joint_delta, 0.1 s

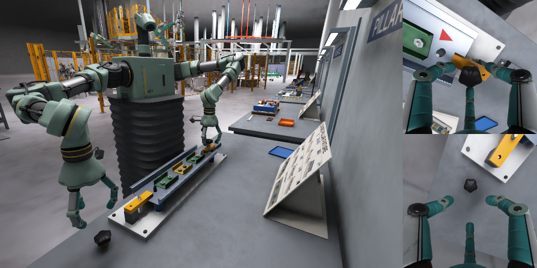R joints 64 67 -64 76 -135 108 141, 481 -539 144, 0 1 -100, 98 19 0, 69, tips 0 -43 147, 37 21 147, -37 22 146. L joints 103 23 -130 124 -117 64 -119, 377 107 112, 0 0 -100, -93 37 0, 62, tips 0 41 146, 34 -19 146, -33 -19 146. Torso joints 450. Base. Camera 951 -680 492, -59 74 -33, 78 62 1

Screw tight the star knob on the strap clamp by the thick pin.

R500500500500500500500499t500500500i500500500m499500500 L500500500500500500500510t500504500i505498500m495497500 B500500500
